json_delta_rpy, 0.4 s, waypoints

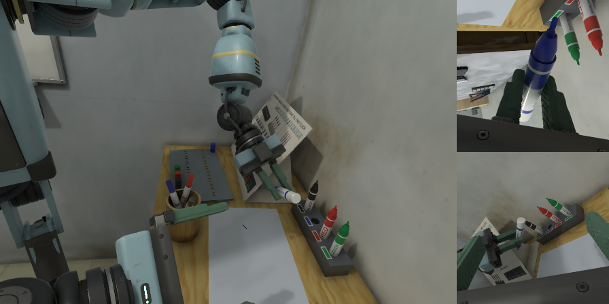R 420 332 244, 7 99 -10, 75 -12 -65, 110. L 302 573 170, 81 11 -57, 16 90 40, 20. Base. Camera 563 194 503, -68 55 -49, 58 81 11

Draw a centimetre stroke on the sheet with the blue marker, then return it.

{"right": {"position": {"x": 0.2, "y": -0.3, "z": 0.3}}, "left": {"position": {"x": -4.3, "y": -17.5, "z": -88.5}, "rotation": {"roll": -14.5, "pitch": -1.0, "yaw": 5.1}, "grip": 0.00}, "base": {"forward": 0.1, "left": -0.2, "turn_left": 0.0}}
